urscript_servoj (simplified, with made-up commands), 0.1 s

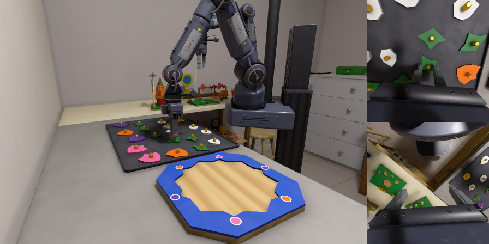R joints -30 10 4 107 -18 75 41, 342 -91 281, 0 0 -100, 0 100 0, 110. L joints 27 24 -17 112 -15 32 4, 330 448 42, 0 0 -100, -54 84 0, 28. Torso joints 510. Base. Camera 56 1183 304, 29 -92 -27, -95 -30 -2
right: servoj([-0.5222, 0.1776, 0.0735, 1.8650, -0.3118, 1.3150, 0.7080])
right: rq_move(0)
left: servoj([0.4714, 0.4218, -0.2887, 1.9525, -0.2685, 0.5647, 0.0647])
left: rq_move(191)
set_torso([0.510])
set_base([0.000, 0.000, 0.0000])

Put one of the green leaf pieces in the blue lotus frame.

left: servoj([0.4824, 0.4559, -0.2880, 1.9536, -0.2655, 0.5290, 0.0627])
set_base([0.000, 0.000, -0.0003])
